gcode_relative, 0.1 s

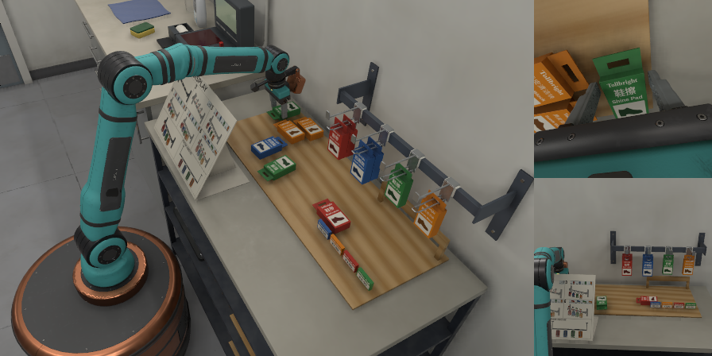R 834 -70 39, 14 -3 -99, 24 97 1, 69. Base. Camera -208 -1056 1031, 51 51 -69, 72 -69 3

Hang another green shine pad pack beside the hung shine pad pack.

G4 P0
